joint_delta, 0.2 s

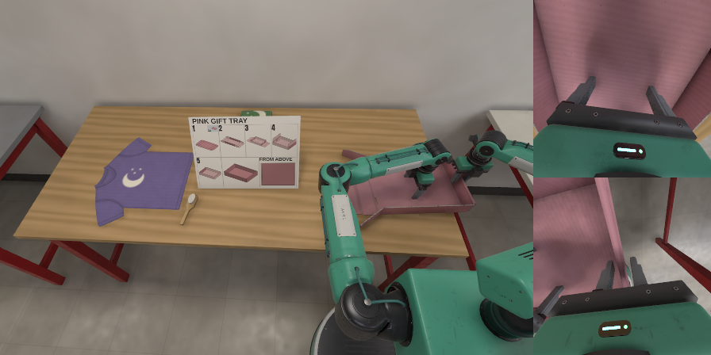R joints 92 47 -92 98 91 -90 49, 605 -254 843, -1 -1 -100, 5 -100 1, 30. L joints 85 6 -87 80 85 -92 -13, 593 -79 815, 0 0 -100, -100 -6 0, 95. Torso joints 487. Base. Camera -63 437 1777, 58 6 -81, 5 -100 -4

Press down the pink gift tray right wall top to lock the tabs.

R498500500498499502498500 L491499492499492509501501 T499 B500500500
